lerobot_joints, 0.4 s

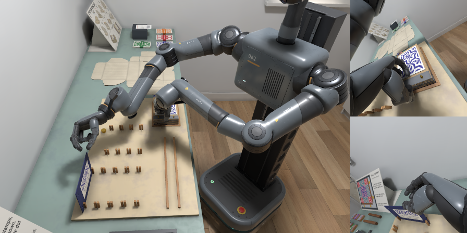R joints 51 54 -61 78 9 -15 145, 795 -185 168, 51 76 -41, 83 -56 0, 14, tips 17 31 123, 25 63 125, 6 62 124, -13 40 67. L joints 65 4 -65 83 80 -65 -30, 406 -260 53, -2 0 -100, 36 93 -1, 12, tips 17 -26 107, 26 -67 109, 6 -44 71, -13 -41 63. Torso joints 558. Base. Camera 924 459 814, -48 -59 -65, -80 60 3
{"right_j1.pos": 50.7, "right_j2.pos": 54.4, "right_j3.pos": -61.2, "right_j4.pos": 77.6, "right_j5.pos": 8.8, "right_j6.pos": -15.2, "right_j7.pos": 144.8, "right_grip.pos": 15, "right_thumb_x.pos": 16.6, "right_thumb_y.pos": 31.3, "right_thumb_z.pos": 123.3, "right_index_x.pos": 24.9, "right_index_y.pos": 62.5, "right_index_z.pos": 124.7, "right_middle_x.pos": 5.6, "right_middle_y.pos": 62.0, "right_middle_z.pos": 124.4, "right_ring_x.pos": -13.1, "right_ring_y.pos": 40.0, "right_ring_z.pos": 66.7, "left_j1.pos": 65.4, "left_j2.pos": 4.1, "left_j3.pos": -65.0, "left_j4.pos": 82.7, "left_j5.pos": 80.2, "left_j6.pos": -64.9, "left_j7.pos": -29.7, "left_grip.pos": 13, "left_thumb_x.pos": 16.7, "left_thumb_y.pos": -26.2, "left_thumb_z.pos": 107.3, "left_index_x.pos": 25.8, "left_index_y.pos": -66.6, "left_index_z.pos": 108.8, "left_middle_x.pos": 5.6, "left_middle_y.pos": -43.6, "left_middle_z.pos": 70.8, "left_ring_x.pos": -13.2, "left_ring_y.pos": -41.0, "left_ring_z.pos": 63.3, "t1.pos": 557.5, "forward.pos": 0.0, "left.pos": 0.0, "turn_left.pos": 0.0}

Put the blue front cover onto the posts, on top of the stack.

{"right_j1.pos": 50.7, "right_j2.pos": 54.4, "right_j3.pos": -61.2, "right_j4.pos": 77.6, "right_j5.pos": 8.8, "right_j6.pos": -15.2, "right_j7.pos": 144.8, "right_grip.pos": 16, "right_thumb_x.pos": 16.6, "right_thumb_y.pos": 31.2, "right_thumb_z.pos": 123.3, "right_index_x.pos": 24.6, "right_index_y.pos": 62.6, "right_index_z.pos": 124.2, "right_middle_x.pos": 5.6, "right_middle_y.pos": 62.0, "right_middle_z.pos": 124.4, "right_ring_x.pos": -13.2, "right_ring_y.pos": 39.9, "right_ring_z.pos": 66.7, "left_j1.pos": 65.5, "left_j2.pos": 4.3, "left_j3.pos": -64.8, "left_j4.pos": 83.2, "left_j5.pos": 80.2, "left_j6.pos": -65.1, "left_j7.pos": -29.4, "left_grip.pos": 13, "left_thumb_x.pos": 16.8, "left_thumb_y.pos": -25.6, "left_thumb_z.pos": 107.3, "left_index_x.pos": 25.3, "left_index_y.pos": -66.8, "left_index_z.pos": 108.7, "left_middle_x.pos": 5.6, "left_middle_y.pos": -43.6, "left_middle_z.pos": 74.5, "left_ring_x.pos": -13.2, "left_ring_y.pos": -40.4, "left_ring_z.pos": 66.3, "t1.pos": 557.6, "forward.pos": -0.1, "left.pos": 0.0, "turn_left.pos": 0.0}
